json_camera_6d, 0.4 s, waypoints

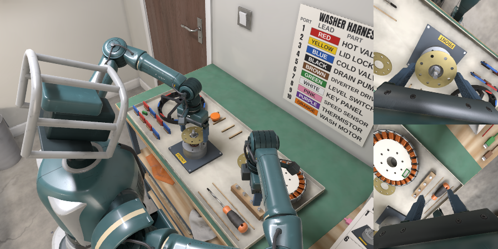R 199 197 837, 7 73 68, -4 68 -73, 56. L 28 34 1109, 7 74 67, -79 -36 49, 97. Base. Camera 878, -7 -74 -67
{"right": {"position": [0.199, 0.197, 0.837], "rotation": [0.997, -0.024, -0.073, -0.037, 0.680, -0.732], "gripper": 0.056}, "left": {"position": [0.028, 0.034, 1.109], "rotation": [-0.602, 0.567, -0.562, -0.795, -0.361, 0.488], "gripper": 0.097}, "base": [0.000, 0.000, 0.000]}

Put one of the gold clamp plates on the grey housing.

{"right": {"position": [0.199, 0.197, 0.837], "rotation": [0.997, -0.024, -0.073, -0.037, 0.680, -0.732], "gripper": 0.056}, "left": {"position": [0.029, 0.040, 1.110], "rotation": [-0.609, 0.563, -0.558, -0.789, -0.366, 0.493], "gripper": 0.087}, "base": [0.000, 0.000, 0.000]}
